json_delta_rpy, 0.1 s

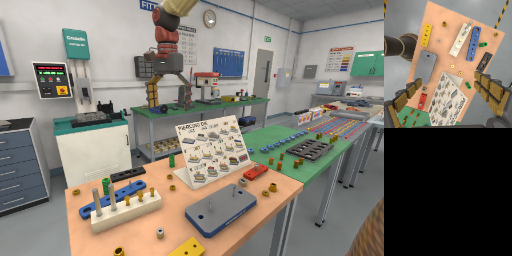R 688 223 382, 0 0 -100, 86 51 0, 132. Base. Camera 129 446 496, 83 -47 -29, -49 -87 1

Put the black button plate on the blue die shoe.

{"arm": {"position": {"x": 11.6, "y": 3.1, "z": -0.4}, "rotation": {"roll": -0.5, "pitch": -0.1, "yaw": -3.6}}}
